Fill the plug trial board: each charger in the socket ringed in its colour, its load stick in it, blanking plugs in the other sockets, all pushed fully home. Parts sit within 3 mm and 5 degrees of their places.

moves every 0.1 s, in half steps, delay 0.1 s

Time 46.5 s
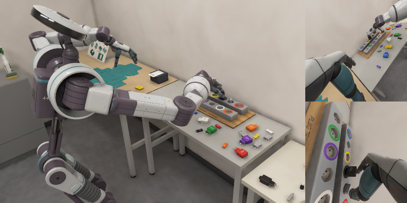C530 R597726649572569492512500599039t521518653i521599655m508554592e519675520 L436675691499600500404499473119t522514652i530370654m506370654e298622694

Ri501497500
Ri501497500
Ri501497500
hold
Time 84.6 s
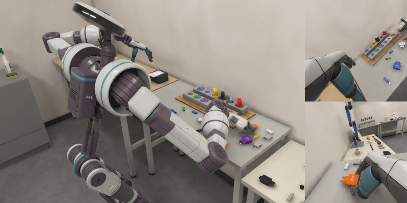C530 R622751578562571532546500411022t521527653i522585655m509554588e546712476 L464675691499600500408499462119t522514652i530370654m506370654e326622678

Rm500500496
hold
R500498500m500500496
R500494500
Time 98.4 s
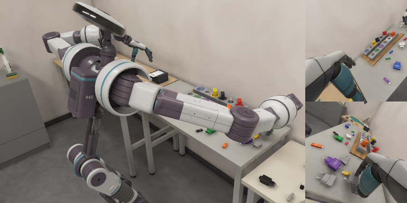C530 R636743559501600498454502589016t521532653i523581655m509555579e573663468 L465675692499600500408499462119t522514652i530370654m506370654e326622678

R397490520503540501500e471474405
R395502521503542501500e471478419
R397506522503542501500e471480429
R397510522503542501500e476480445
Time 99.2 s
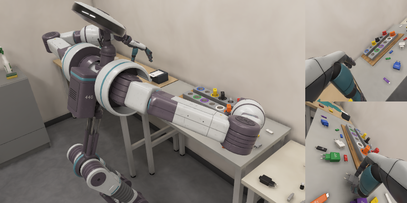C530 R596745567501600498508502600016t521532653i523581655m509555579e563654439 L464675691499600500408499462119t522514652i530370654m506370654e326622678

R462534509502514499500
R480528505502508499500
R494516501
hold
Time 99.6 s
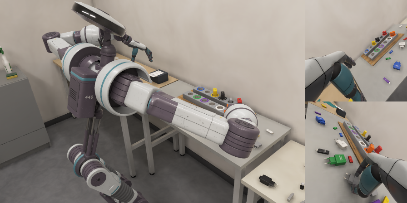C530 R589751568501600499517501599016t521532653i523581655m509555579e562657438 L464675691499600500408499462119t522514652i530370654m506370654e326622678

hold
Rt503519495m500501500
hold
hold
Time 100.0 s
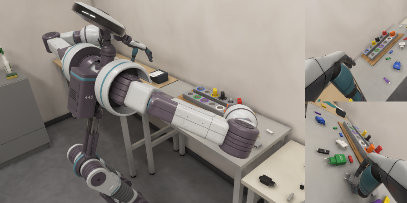C530 R589751568501600499517500599016t521532653i523581655m509556579e562657438 L464675691499600500408499462119t522514652i530370654m506370654e326622678

Rt501510498i501490498
Rt499500500i500499500m500499500
Ri500501500
Rt500499500
Ri500501500
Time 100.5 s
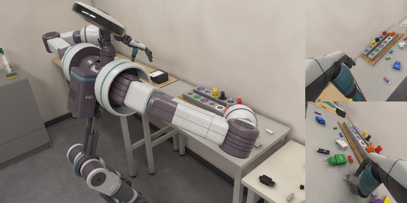C530 R589751568501600499517500599019t521530653i523582655m509555579e562657438 L464675691499600500408499462119t522514652i530370654m506370654e326622678

Rt500499500i500501500
Rt500496500i499506500m500500501
Rt500492500i498512500m500499507
Rt501490500i498515499m500498509
Rt501494500i499514499m500499509
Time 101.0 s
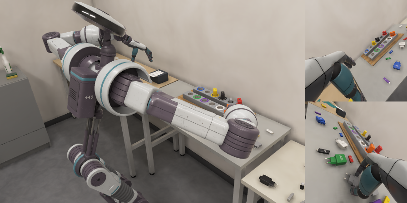C530 R589751568501600499517500599025t521526653i522587655m509555580e562657438 L464675691499600500408499462119t522514652i530370654m506370654e326622678

Rt500499500i499509499m500500507
Rm500501505
Ri500499500
Rt500506499i501495500
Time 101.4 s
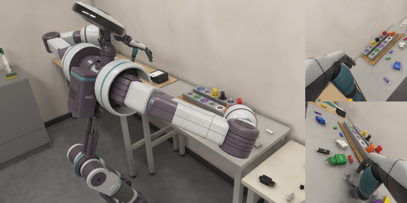C530 R589751568501600499517500599036t521521653i521601654m509554591e562657438 L464675691499600500408499462119t522514652i530370654m506370654e326622678

Rt501513498i502487500m500500497
Rt502521496i503481498m500499496
Rt500496501i500500501m500500501
R500502500i499505501
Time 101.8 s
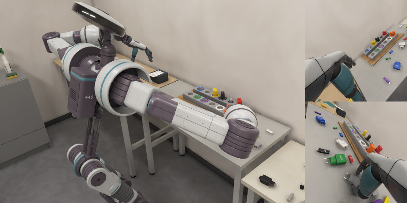C530 R589751568501600499517500599015t522535651i523587653m509554589e562657438 L464675691499600500408499462119t522514652i530370654m506370654e326622678

Rt499485502i498508501
R500502500t500494500i499505500
hold
R502492499500500504500i499503500
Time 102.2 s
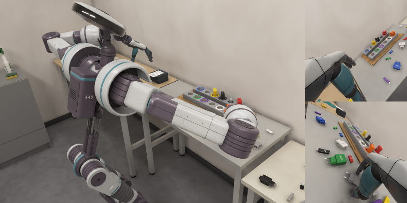C530 R589751568501600499517500599033t521521653i521594654m509554592e562657438 L464675691499600500408499462119t522514652i530370654m506370654e326622678

R502482499502500508500
R505474497503500516500i500500501
R506476495504498527500i500498500
R513480494505498535500
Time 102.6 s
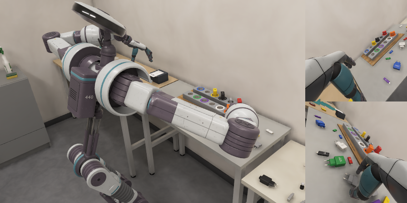C530 R589748568496600500517500599034t521521653i521597655m509554592e562656438 L464675691499600500408499462119t522514652i530370654m506370654e326622678

R513486494507498539500
R513492494506498541500
R511494495506498541500
R509498496506498541500e508522527
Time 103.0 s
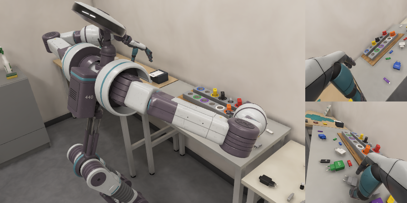C530 R590745567467594504515501599033t522521653i521594655m509554592e563658441 L464675691499600500408499462119t522514652i530370654m506370654e326622678

R510500493506498541500
R508502494505498540500
R508506494505498535500
R507510497505498529500
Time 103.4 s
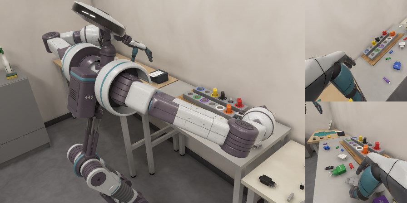C530 R591744566445583507514501599033t522521653i521594655m509554592e564662445 L464675691499600500408499462119t522514652i530370654m506370654e326622678

R505512497502498523500
R504514498501500517500
R502512499
R499510498500500504500
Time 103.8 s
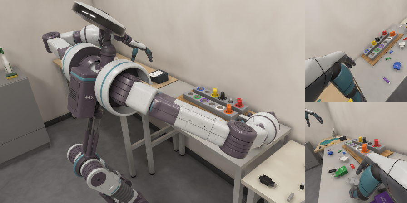C530 R592746565432573508513500599033t522521653i521594655m509554592e565668451 L464675691499600500408499462119t522514652i530370654m506370654e326622678

hold
hold
hold
hold
R502502508
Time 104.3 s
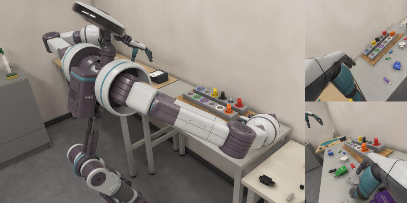C530 R591747565430571508513500599033t522521653i521594655m509554592e565669451 L464675691499600500408499462119t522514652i530370654m506370654e326622678

R503506516
R504518518
R503528512
R501528506
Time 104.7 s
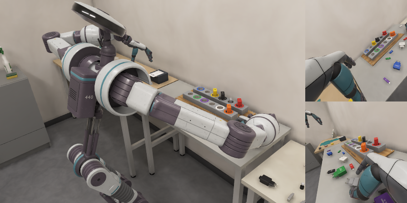C530 R592750568430571508512501599033t522521653i521594655m509554592e565671455 L464675692499600500408499462119t522514652i530370654m506370654e326622678

R501520502e503504505
R500510500502502499500e503498501
R499506498e501498497
Rt498501500
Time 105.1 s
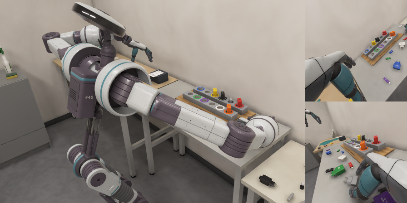C530 R592752568430571509513500599033t523521653i522594655m509554592e566672456 L464675691499600500408499462119t522514652i530370654m506370654e326622678

hold
hold
Rt499503500i500497500
Rt499505500i500496500
hold
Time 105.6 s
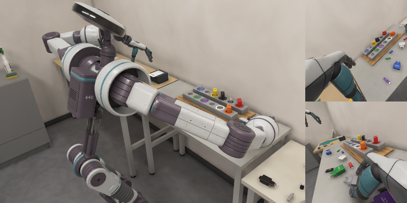C530 R592752568430571509513500599032t523522653i522594655m509554592e565672455 L464675691499600500408499462119t522514652i530370654m506370654e326622678

Ri500495500
Rt498504500i500495500
Ri500495500
Rt498504500i500495500
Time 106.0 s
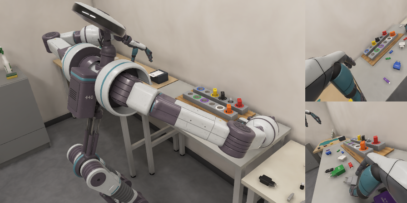C530 R592752568430571510513500599026t523526653i522590655m509554592e565672455 L464675691499600500408499462119t522514652i530370654m506370654e326622678

Rt498504500i500495500
Rt498504500i500495500
Rt498505500i500494500
Rt498505500i501494500
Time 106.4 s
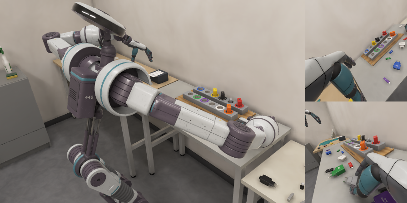C530 R592752568430571509513500599021t524529654i523585655m509554592e565672455 L464675691499600500408499462119t522514652i530370654m506370654e326622678

Rt498505500i501494500
Rt498504499i500495499
Rt498511497i501489497m500500497
Rt499518495i502482494m500499496
Rt500520494i503481494
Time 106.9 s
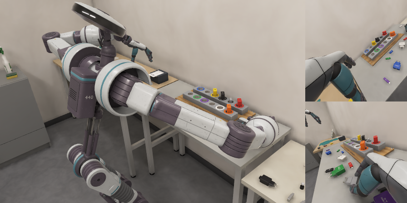C530 R592752568430571509513500599017t524530654i523582655m509554592e565672455 L464675691499600500408499462119t522514652i530370654m506370654e326622678

Rt500521495m500500496
Rt499520495m500500496
Rm500500496
Rm500500496
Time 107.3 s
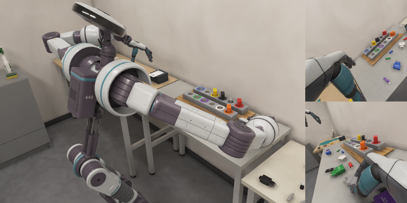C530 R592752568430571509513500599016t524531653i523581655m509554587e565672455 L464675691499600500408499462119t522514652i530370654m506370654e326622678

hold
Rm500500496
R500498500
R499490503m500501497
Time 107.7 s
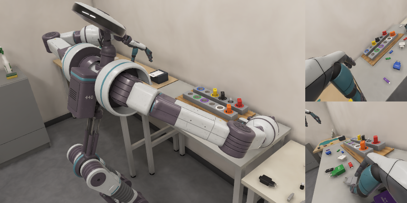C530 R592752568430571509513500599016t524531653i523581655m509554582e565671455 L464675691499600500408499462119t522514652i530370654m506370654e326622678

R496472511499500494500
R493452523498500486500t501514497i502487497m500502498
R486434546495500471500t502512498i501489498
R479430569494500459500t502510498i501492498
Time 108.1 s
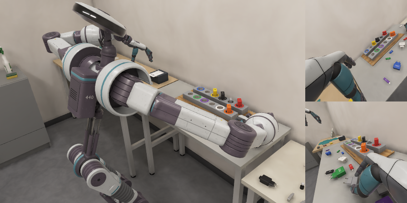C530 R592747570434574509513500599016t521531653i523581655m509555579e566669453 L465675691499600500408499462119t522514652i530370654m506370654e326622678

R474434590492498446500i501490498e521440508
R471442598493500442500t502512498i502488497e526442523
R470450600493500442500t502514497i502486496e529446537
R470458596493500443500t502517496i503483495
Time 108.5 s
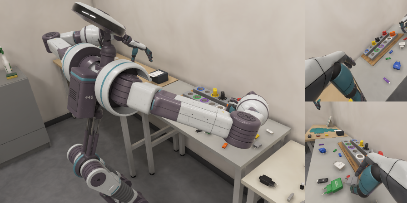C530 R588734589467594504513501599017t523532653i523582655m509556578e571655457 L464675691499600500408499462119t522514652i530370654m506370654e326622678

R473462592493500443500t502519495i503481494e528462564
R471468593493500443500t502520495e528474578
R472472595493500442500e525490592
R470476600491500438500e521506607
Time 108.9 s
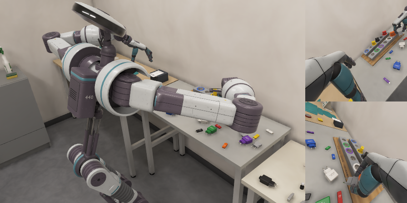C530 R584727607505600499513500599017t523532653i523581655m509556578e577650472 L464675691499600500408499462119t522514652i530370654m506370654e326622678

R471478602490500436500e516516623
R471482604490500436500e508520635
R472494597492500440500e502524636
R475500589492500444500e495522630
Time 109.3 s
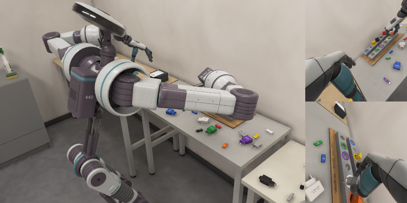C530 R580722625540591494513501599017t523532653i523581655m509556578e579652491 L464675691499600500408499462119t522514652i530370654m506370654e326622678

R478512572494500454500e488526612
R484522556494500463500e486526588
R491530533495500476500e487524557
R495528513e491520528
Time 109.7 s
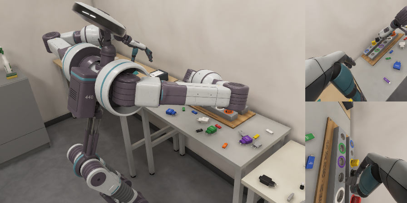C530 R577722640567574491513500599017t523532653i523581655m509556578e577656513 L464675692499600500408499462119t522514652i530370654m506370654e326622678

R501516502500500496500t502517496i502484496e495510509
R501512497t501511498i501490498
Rt501509498i501492498
hold
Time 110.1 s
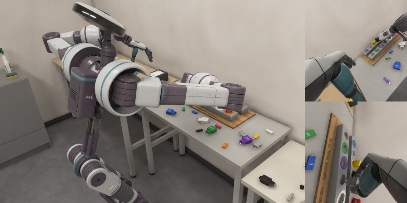C530 R577726642571570491513500599017t523532653i523582655m509556578e576659517 L464675691499600500408499462119t522514652i530370654m506370654e326622678

Ri501491498
hold
hold
R500512500
R498522501
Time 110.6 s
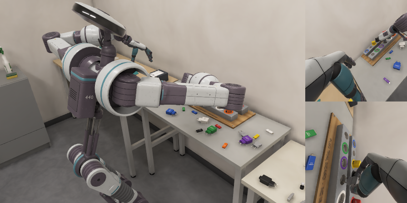C530 R577726642571570491513500599017t523532653i523582655m509556578e576659517 L464675691499600500408499462119t522514652i530370654m506370654e326622678

R498534501
R500534500
R500534500
R498526501
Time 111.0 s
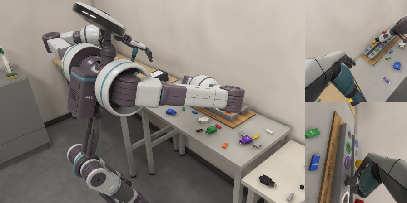C530 R577732642571570490513500599017t523532653i523582655m509556578e575662517 L464675691499600500408499462119t522514652i530370654m506370654e326622678

R500516500t502510498i501489498
Rt503512498i502487497
R502502499t502510498i501489497
Rt503512498i502488497
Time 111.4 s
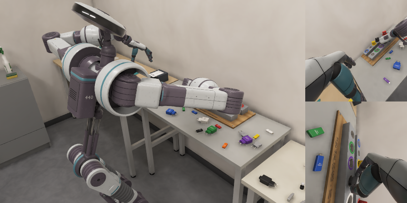C530 R576735642571570491513500599017t523532653i523582655m509556578e574665517 L464675691499600500408499462119t522514652i530370654m506370654e326622678

Rt502514497i502486497
Rt502516496i502484496
Rt502518495i502483495
Rt503520495i503481494
hold
Rt501510498i501490498
R500504500t499500500i500500501
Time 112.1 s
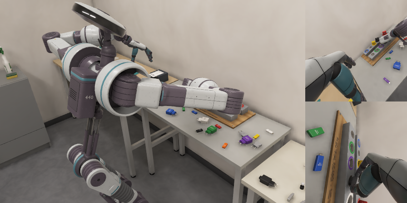C530 R576735642571570491513500599017t523532653i523582655m509556578e574665517 L464675691499600500408499462119t522514652i530370654m506370654e326622678

Rt500499500i500501500
hold
Rt501499500i500500499
Rt501499500i500501500
